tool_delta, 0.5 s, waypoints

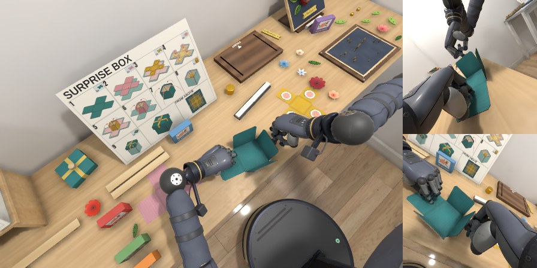R 197 582 230, -10 99 -12, -63 3 78, 0, tips 21 44 80, 17 47 124, 6 44 75, -10 40 66, -22 39 59. L 61 644 180, 44 86 25, -75 51 -42, 0, tips 21 -45 81, 17 -52 126, 6 -43 75, -10 -40 66, -23 -39 60. Base. Camera 653, -6 91 41, 100 6 0

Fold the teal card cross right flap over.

R553515523477529501500t500500500i499502501m500500500r500500500l500500500 L501504506499501500500t500500500i501503499m500500500r500500500l500501500 B500500500
